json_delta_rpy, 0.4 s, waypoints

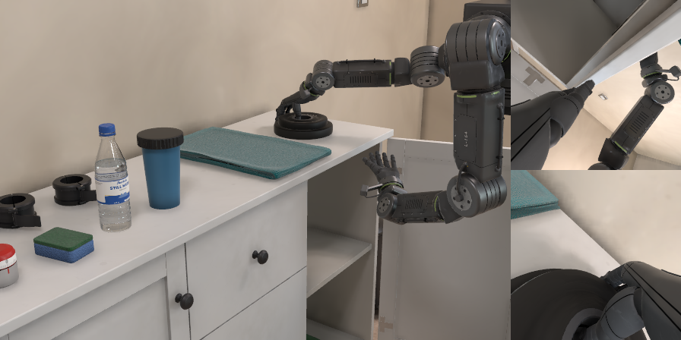R 739 -116 868, 11 -1 -99, 99 -3 11, 59, tips 12 11 106, 18 84 106, 3 82 105, -11 81 102, -24 80 89. L 389 -40 880, 21 -34 92, -59 71 39, 25, tips 47 -87 63, 23 -121 81, 3 -128 86, -15 -122 82, -33 -101 74. Camera -359 1491 1384, 58 -75 -32, -80 -60 -2

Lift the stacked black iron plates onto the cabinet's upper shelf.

{"right": {"position": {"x": -85.8, "y": 15.6, "z": -4.2}, "rotation": {"roll": 0.0, "pitch": 0.4, "yaw": -0.1}, "grip": 0.56, "thumb": {"thumb_x": 3.0, "thumb_y": 32.0, "thumb_z": -7.0}, "index": {"index_x": -0.8, "index_y": -23.6, "index_z": 2.7}, "middle": {"middle_x": 0.0, "middle_y": -12.0, "middle_z": 0.0}, "ring": {"ring_x": 0.0, "ring_y": -6.0, "ring_z": 1.0}, "little": {"little_x": -0.1, "little_y": 0.9, "little_z": 0.0}}, "left": {"position": {"x": 14.4, "y": 0.0, "z": 10.0}, "rotation": {"roll": 0.0, "pitch": -0.1, "yaw": 0.0}, "thumb": {"thumb_x": 0.7, "thumb_y": 0.0, "thumb_z": 0.1}, "index": {"index_x": 0.0, "index_y": -1.0, "index_z": -0.8}, "middle": {"middle_x": 0.0, "middle_y": 0.1, "middle_z": 0.3}, "ring": {"ring_x": -0.2, "ring_y": 0.4, "ring_z": 0.3}, "little": {"little_x": -0.4, "little_y": -1.6, "little_z": -2.4}}}
